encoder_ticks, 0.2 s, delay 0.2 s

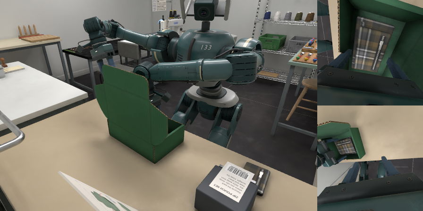R joints 123 62 -106 106 -57 85 -135, 418 -235 203, 0 34 -94, -3 -94 -34, 65. L joints 102 16 -102 91 -79 81 -18, 452 15 68, 0 0 -100, 100 -3 0, 104. Torso joints 265. Base. Camera 930 487 501, -67 -58 -47, -65 76 -1
3450,2755,845,3252,1396,3018,515,65,3206,2225,887,3084,1152,2971,1842,104,265,0,0,2048

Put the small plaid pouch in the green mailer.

3451,2754,846,3252,1397,3019,516,65,3267,2382,919,3189,1187,3034,1608,104,264,0,0,2048
